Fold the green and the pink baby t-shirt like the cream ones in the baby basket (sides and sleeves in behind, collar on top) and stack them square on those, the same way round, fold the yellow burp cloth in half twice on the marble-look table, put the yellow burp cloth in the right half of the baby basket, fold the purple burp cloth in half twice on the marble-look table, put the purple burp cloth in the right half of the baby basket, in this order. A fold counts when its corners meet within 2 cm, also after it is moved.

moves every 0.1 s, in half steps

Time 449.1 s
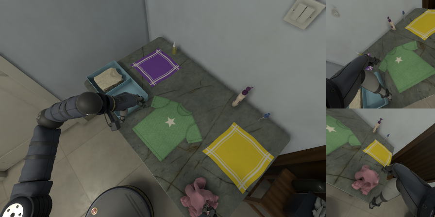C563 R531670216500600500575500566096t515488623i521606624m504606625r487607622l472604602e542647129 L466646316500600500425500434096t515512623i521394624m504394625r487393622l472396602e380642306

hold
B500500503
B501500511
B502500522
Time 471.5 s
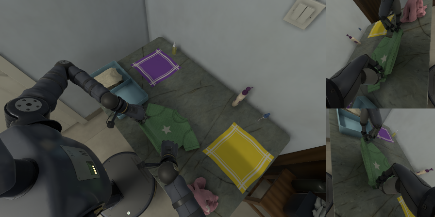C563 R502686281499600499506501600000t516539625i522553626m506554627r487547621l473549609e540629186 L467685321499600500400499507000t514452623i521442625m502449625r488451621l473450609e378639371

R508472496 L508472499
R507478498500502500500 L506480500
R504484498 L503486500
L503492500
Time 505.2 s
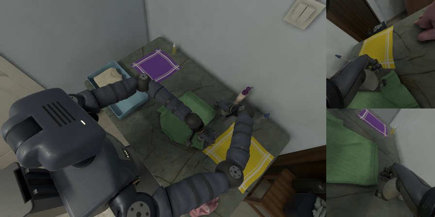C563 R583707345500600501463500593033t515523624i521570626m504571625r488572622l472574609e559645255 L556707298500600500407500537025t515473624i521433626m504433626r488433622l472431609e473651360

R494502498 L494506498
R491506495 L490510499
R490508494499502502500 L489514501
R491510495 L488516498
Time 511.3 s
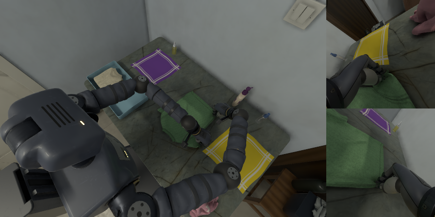C563 R580715343500600499464501593000t514541625i522551626m504551625r487547622l472549610e558649254 L552714298501600500408501539000t515459625i521448626m504449625r488453622l473451610e470656361

R497498500495498496500 L494476510497506497500
R497494503494498495500 L491468511498508496500
R496492505494498495500 L487466512497510495500
R495490506494498495500 L486464514497510495500
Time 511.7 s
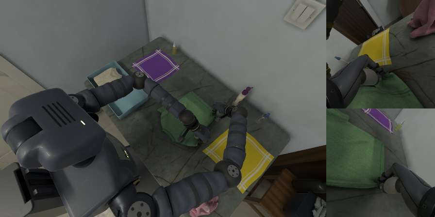C563 R580714344504600495463506593000t514541625i522551626m504551625r487547622l472549610e558647255 L550707301505600497411505545000t515459625i521448626m504449625r488453622l473451610e467654366

R495490506494498495500 L485468518495510496500
R495490506494498495500 L483470520495510496500
R495490506494498495500 L480470520497510495500
R494490508494498495500 L479474522497510495500
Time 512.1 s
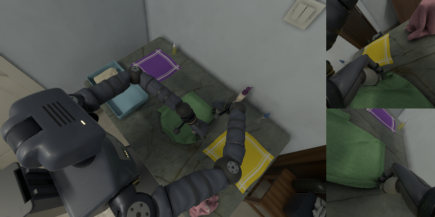C563 R579711345508599490462512592000t514541625i522551626m504551625r487547622l472549610e558645258 L546700305508599494415510551000t515459625i521447626m504449625r488453622l473451610e462651372

R491492508493498496500 L479478524495510496500
R494492508494498495500 L477482528495510496500e468488528
R494492508494500495500 L474484528497510495500
R491494508494498495500 L474486528497510495500
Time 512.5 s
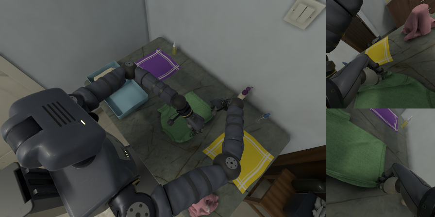C563 R577710347511598485461518590000t514541625i522551626m504551625r487547622l472549610e557643261 L541696311512599490419515557000t515459625i521447626m504449625r488453622l473451610e454649378

R492496509494498495500 L474490528497510495500
R492498509494498495500 L474496531497510495500
R491498511494498495500 L473502529495510496500
R492498509494498495500 L473506529495510496500
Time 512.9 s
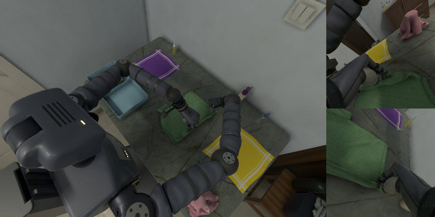C563 R576709349516597481461524589000t514541625i522551626m504551625r487547622l472549610e555641265 L535696317515598486425520563000t515459625i521447626m504449625r488453622l473451610e446650383

R494500508494498495500 L473506529497510495500
R491502508494498495500 L473510529497510495500
R491502508493498496500 L476514529497510495500
R492502509494498495500 L478518526497510495500
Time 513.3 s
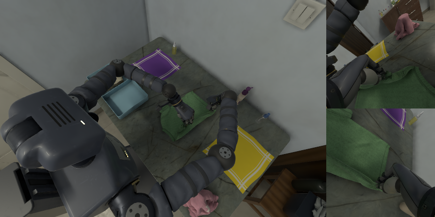C563 R574709350519595476460530587000t514541625i522551626m504551625r487547622l472549610e553640269 L530698324518597483431525568000t515459625i521447626m504449625r488453622l473451610e437653386

R494504508494498495500 L478524526495510496500
R495504506494498495500 L479528522495510496500
R495506506494498495500 L482530519497512495500
R495506506494498495500 L485532518497512495500e479522498
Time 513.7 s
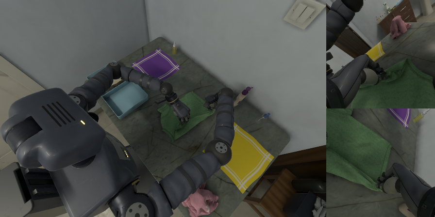C563 R573710352523593472460535585000t514541625i522551626m504551625r487547622l472549610e550640273 L525704328520596478438529573000t514459625i521447626m504449625r488453622l473451610e430659386

R493508505494498495500 L487532515497510495500
R497508503494498495500 L490532512498508496500
R497508503494498495500 L491530511498508496500
R499506502 L495522506497506497500
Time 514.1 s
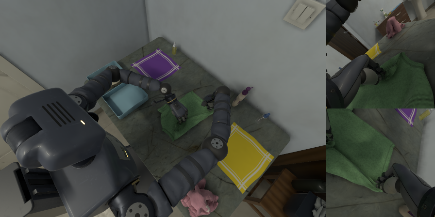C563 R573712352527591468460541582000t514541625i522551626m504551625r487547622l472549610e548641276 L523711331522594475444533576000t514458625i522447626m504449625r488453622l473451610e427664385

R499504502498500499500 L497516503498504499500
R500502500498500499500 L497508500
hold
L500500500t507457474
hold
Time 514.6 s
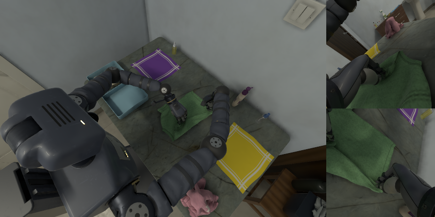C563 R572712353528590467461542582000t514541625i522551626m504551625r487547622l472549610e547641277 L523712331522594474445534576000t514458625i522447626m504449625r488453622l473451610e426666384

R500500500
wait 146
L503496497
L504490493
R500498500 L507482488
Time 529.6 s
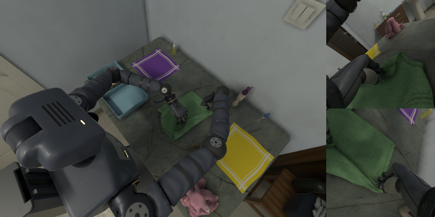C563 R572713353528590467461542582000t514541625i522551626m504551625r487547622l472549610e547641277 L524711330522594474445534576000t514458625i522447626m504449625r488453622l473451610e427666384

R499496502 L511478483
L514474478
R499498502 L516472474
R499498502 L519476474502496501500
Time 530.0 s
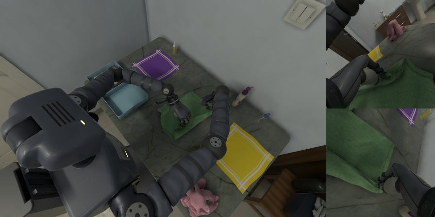C563 R572712353528590467461542582000t514541625i522551626m504551625r487547622l472549610e547641277 L527705325522594475444533576000t514458625i522447626m504449625r488453622l473451610e431663384

R499496502 L518478473503492505500e530472502
L520478470505490507500e534464503
L523480470506488508500
R497498500 L524484468507486511500
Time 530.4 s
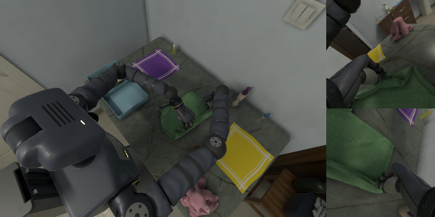C563 R572712353528590467461542582000t514541625i522551626m504551625r487547622l472549610e547640278 L532701319518596480436527572000t514458625i522447626m504449625r488453622l473451610e438657384

L524486468507486511500
R499498502 L524492465505488510500
L524498465506492508500
R497500503 L515504479
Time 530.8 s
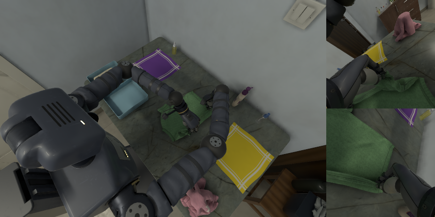C563 R572711353528590468461542582000t514541625i522551626m504551625r487547622l472549610e547640278 L537700312513598486430519568000t514458625i522447626m504449625r488453622l473451610e448652381

R497500503 L502508494500502497500
R496500505 L486512514497504495500
R496500505 L473514529494506492500
R495500503 L470516535492506494500
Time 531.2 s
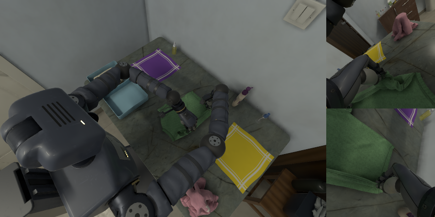C563 R571711354528590467461542582000t514541625i522551626m504551625r487547622l472549610e546640278 L533703316516597482433524570000t514458625i522447626m504449625r488453622l473451610e444654382

R496500502 L473520532492504494500e453518515
R499500502 L477522528494504492500
R499500502 L477524525495504493500
R497500503 L480524520494504495500
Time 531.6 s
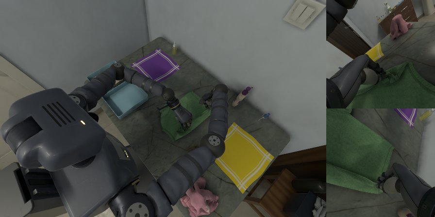C563 R570711355528590468461542582000t514541625i522551626m504551625r487547622l472549610e546641279 L528707322521595477436531571000t514458625i522447626m504449625r488453622l473451610e435659385

L484524516494504495500
L488520514
L492514509498500499500
L497506503498500499500
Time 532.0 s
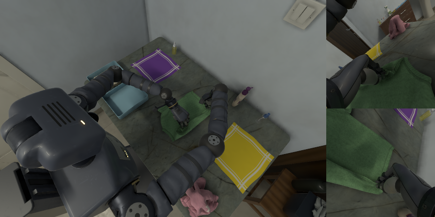C563 R570711355528590468461542582000t514541625i522551626m504551625r487547622l472549610e545641279 L526711324522594474438534571000t514458625i522447626m504449625r488453622l473451610e430664384

R500500500
L500500500
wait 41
R500498500t507542475i497476488r500501500l500501500 L500498500t507460476i497525488m501511494r500499500l499499500
R500496500t505526487i498488494m500497497r499507500l498507501 L500496500t504475487i498513494m500503497r499493501l498493501
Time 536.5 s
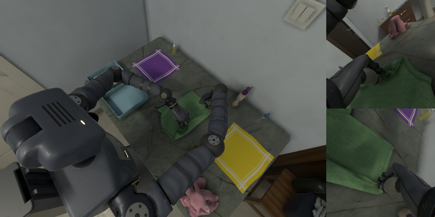C563 R570711355528590468461542582000t513542625i521551626m504551625r487547622l472550610e545641279 L526711324523594474438534571000t514458625i522447626m504449625r488452622l472450610e430664384

R500496500t502500497i499508500m500510499r500514501l498515501 L500496500t502501497i499495498m500490499r499482502l498486501
R500496500t502483500i499512499m500516500r499520500l500520500 L500496500t501517500i500485499m500484500r500481500l500480500
R500496500t502480500i499517499m500516500r500516500 L500496500t502520500i500483499m501484500r501488499l501485499
Ri500514499m500510501r501509499l502507499 Lt501518501m500490501r501493498l501493499
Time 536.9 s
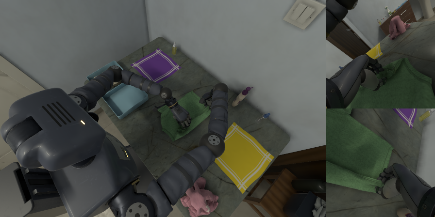C563 R570710355528590468461542582025t515527624i520566625m504568625r487567622l472569610e545640279 L526710324523594474438534571025t515473624i521432625m504432625r487434622l472431610e430664384

Rt500494500i500507500m500503500l501503499 Lt500507500i500496500m500497500l501497499
Ri500501500 Lt500501500
Rt500501500r500501500
Ll500499500
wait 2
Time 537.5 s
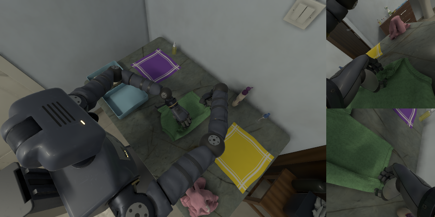C563 R570710355528590468461542582030t515524624i521569625m504569625r488570622l472571609e545640279 L526710324523594474438534571030t515476624i521431625m504431625r488431621l472429609e430664384

R498500499503500503500 L503500497503500503500
R500500497505500504500 L505500494506500505500
R501500498508500506500 L508498491509500508500
R502498501512500510500e513500485 L507500488512500510500
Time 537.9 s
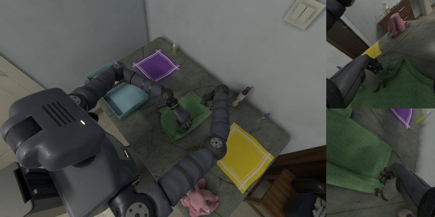C563 R570711355524593472459536584030t515524624i521569625m504569625r488570622l472571609e547641277 L527710323518596479437528572030t515476624i521431625m504431625r488431621l472429609e433661384

R503498500514500512500 L507498488515500513500
R503498500515502513500 L506500490518500515500
R503500500515502513500 L506500492520500517500e544462495
R503502503515500513500 L505500494518500515500e543462492
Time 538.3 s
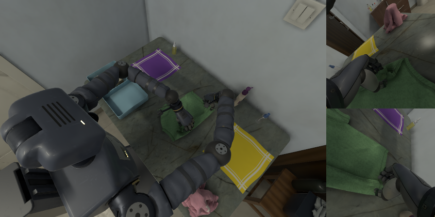C563 R571710356515597483457522587030t515524624i521569625m504569625r488570622l472571609e550642272 L528710321507600493434510575030t515476624i521431625m504431625r488431621l472429609e442654384

R503502503517502514500 L503500497517500514500
R502500501517504514500 L500500497517500514500
R503500503518504513500 L497502500515500513500
R505500504518506513500 L495502503514500512500
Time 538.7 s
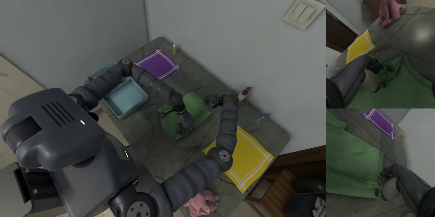C563 R571711357504600496458506591030t515524624i521569625m504569625r488570622l472571609e553646267 L528711322496600505434494575030t515476624i521431625m504431625r488431621l472429609e449648381

R502502504518506513500 L492502509512500510500
R498502506517506511500 L490502512509502508500
R498502506512506507500 L487500515506500505500
R495500509507504504500 L485500518
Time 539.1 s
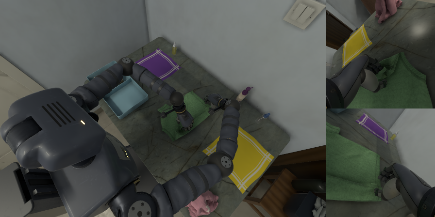C563 R570711359497600507462493592030t515524624i521569625m504569625r488570622l472571609e554650263 L525711325491599511435486574030t515476624i521431625m504431625r488431621l472429609e450646381

R494500510506504502500 L485500521
R493500512506506502500 L485500524
R491500511506506502500 L484500526
R491502511506504502500 L484500526
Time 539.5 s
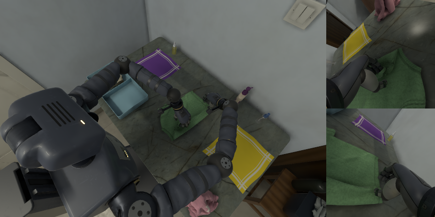C563 R569711361496599511466488593030t515524624i521569625m504569625r488570622l472571609e554652262 L521711330491599511435486574030t515476624i521431625m504431625r488431621l472429609e446646384

R491502511504504501500 L484500526
R490500512503504500500 L484502526
R488500514502504501500 L484502526
R488502514502504501500 L484500526
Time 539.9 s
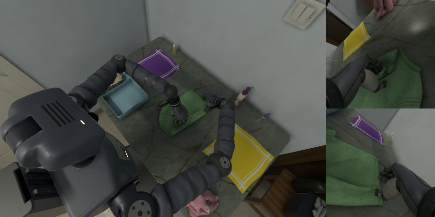C563 R566711364495599513469486594030t515524624i521569625m504569625r488570622l472571609e553652263 L518711336491599511435486574030t515476624i521431625m504431625r488431621l472429609e440646386

R488502514500504500500e498494509 L484500526e478494510
R488502514500504500500e498492509 L484502526e479494509
R490500512500504500500 L486502522e479494509
R491500511500504500500 L488500521
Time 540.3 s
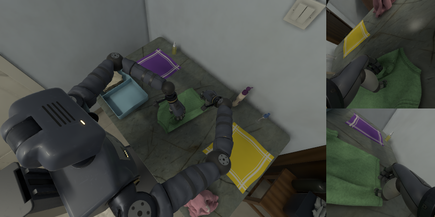C563 R564712367496599513472486595030t515524624i521569625m504569625r488570622l472571609e553651265 L515712341491599511435486574030t515476624i521431625m504431625r488431621l472429609e436645388

R492496509498506499500 L489496519498498499500
R493490505497506497500 L490492518497496497500
R493482505496506499500 L490484515497494497500
R493478502496508499500 L490478515497492497500
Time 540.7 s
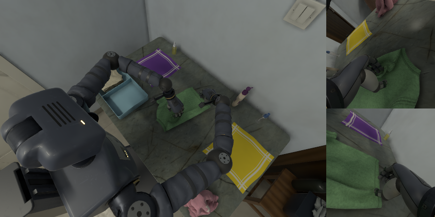C563 R562709368497599511476489597030t515524624i521569625m504569625r488570622l472571609e553649266 L512709345493599509432489572030t515476624i521431625m504431625r488431621l472429609e431644390

R494476500496506499500 L493476512497492497500
R496476499497506500500 L494476508497494497500
R496480499498504499500 L496480505498496499500
R497486500498502499500 L498486506498496499500
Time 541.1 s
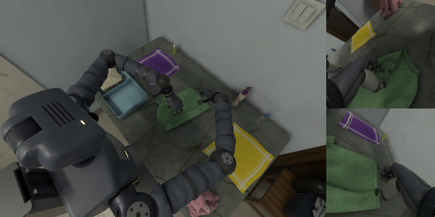C563 R561705368498600509480491598030t515524624i521569625m504569625r488570622l472571609e554644265 L511704347494600507429491569030t515476624i521431625m504431625r488431621l472429609e427642391

hold
L500498500
R498500499
hold
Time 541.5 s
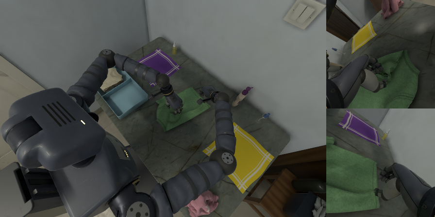C563 R561704368498600508480491598030t515524624i521569625m504569625r488570622l472571609e555644265 L511704347494600506428492569030t515476624i521431625m504431625r488431621l472429609e426642392

hold
hold
R500490494497502500500 L499490502498500499500
R500480484494502500500 L499478504497498497500
R498470475491500498500 L498464509494494495500
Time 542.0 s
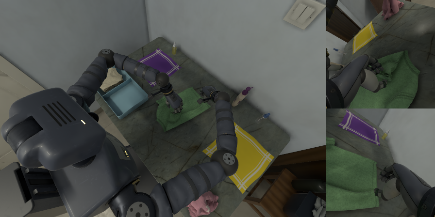C563 R561702367498600506481493598030t515524624i521569625m504569625r488570622l472571609e555642264 L511702347495600505428493569030t515476624i521431625m504431625r488431621l472429609e425641392

R494466466490500497500e515458482 L497458513494492492500
R489468460491500498500 L495466525495490493500
R486474454494498500500 L495476537495488496500
R482480450497496500500 L493482552497488497500
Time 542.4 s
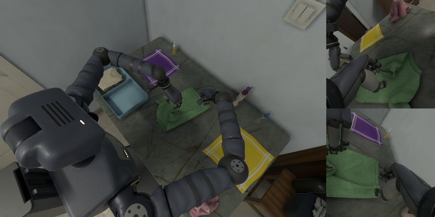C563 R559695358500600500480500598030t515524624i521569625m504569625r488570622l472571609e559634257 L510694353500600500422499563030t515476624i521431625m504431625r488431621l472429609e418639393

R479482448500494500500 L491486566500488500500
R475484445500494500500 L491488579500486500500e471486504
R474486447499496502500e514482449 L492490584500486500500
R472488450499496502500e509480455 L497492584500486500500e489490501
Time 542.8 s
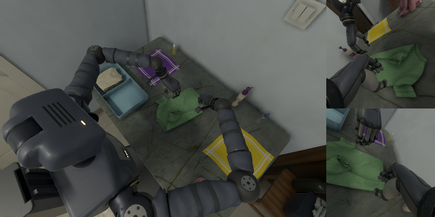C563 R554692346500600500477500597030t515524624i521569625m504569625r488570622l472571609e563630245 L509691369500600500416500555030t515476624i521431625m504431625r488431621l472429609e412637394

R471490454500494500500e508484460 L504494579500486500500e497504500
R469496459500494500500 L514498567502488501500
R469496466499494502500 L526498553502488501500
R460498476499494502500 L536500541500492500500
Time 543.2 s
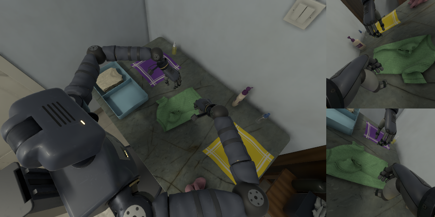C563 R547690337500600500473500596030t515524624i521569625m504569625r488570622l472571609e564628236 L512691384499600500411499546030t515476624i521431625m504431625r488431621l472429609e413638394

R453500487500492500500 L540500534501494498500
R467502496 L526502519
L509500505
hold
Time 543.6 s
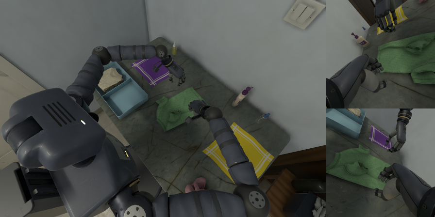C563 R541691335500600500469500595030t515524624i521569625m504569625r488570622l472571609e565628236 L517691389500600500410500544030t515476624i521431625m504431625r488431621l472429609e419639393

hold
L500500500
hold
Rt500496501i500505502m500496498r500499500
Rt500485503i499517503m500484487r500487493l501495499
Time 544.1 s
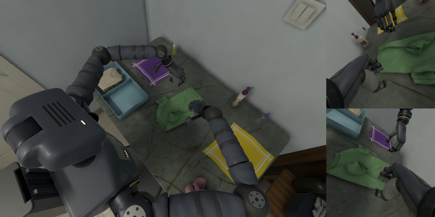C563 R541691335500600500469500595033t515522625i521573626m504567623r488569621l472571609e565628236 L517691389500600500410500544030t515476624i521431625m504431625r488431621l472429609e419639393

Rt500473501i496528500m501475467r501474476l504480489
Rt500470498i495529497m502481462r502472455l507467468
Rt500478496i496519496m501492470r501484458l506474459
Rm501501484r501497472l502491466
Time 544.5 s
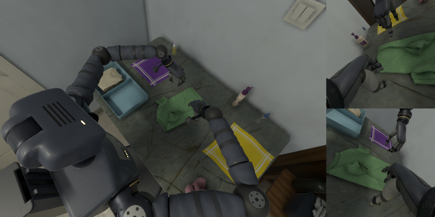C563 R541691335500600500469500595069t515491624i516604624m506544582r489539574l479537573e565628236 L517691389500600500410500544030t515476624i521431625m504431625r488431621l472429609e419639393

Rm500498493r501503490l500500481
Ri500503499m500499494r500501496l500500495
Rm500499496r500500498l500500498
Rr500500498l500500498
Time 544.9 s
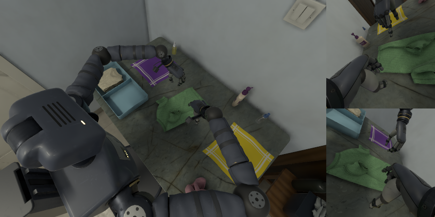C563 R541691335500600500469500595071t515488623i515605624m506543575r490540567l479539561e565628236 L517691389500600500410500544030t515476624i521431625m504431625r488431621l472429609e419639393

R485498503500498500500t500513502i499491501 L510500506
R453498510500496500500t500518502i499488502r500500499 L531504519500498500500
R428500520500492500500t500516501i500488501e492486543 L549506526
R423502529500492500500t500512500 L552508525500496500500
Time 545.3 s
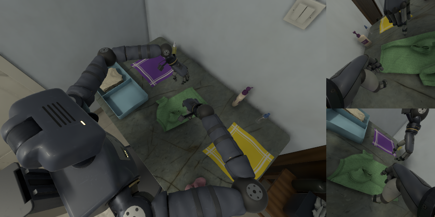C563 R530691338500600500465500594047t515505625i515590627m506543574r490540566l478539560e564626241 L525692393500600500410500543030t515476624i521431625m504431625r488431621l472429609e426640392

R428500536500492500500t500512500 L547508522500496500500
R437498538500492500500t500514500i500495499 L538508514e547498487
R445500540500494500500t500512500i500491500 L530506507
R450504544500494500500t500509500i500490500 L527506505
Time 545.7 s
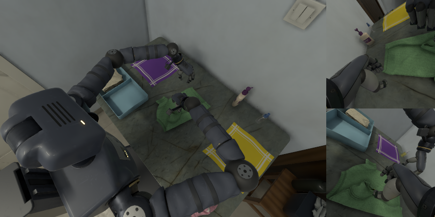C563 R516691347500600500460500592029t515520625i515584626m506543574r490540566l478539560e560625253 L533693396500600500409500542030t515476624i521431625m504431625r488431621l472429609e436640389

R453508547t500508500i500490500 L526508501500502500500
R454512548500496500500t500508500i500489500e474504559 L525510498
R456514546500496500500t500502500i500488500e471508559 L522510495501502498500
R454516548500496500500t500503500e471514554 L521510494501504498500
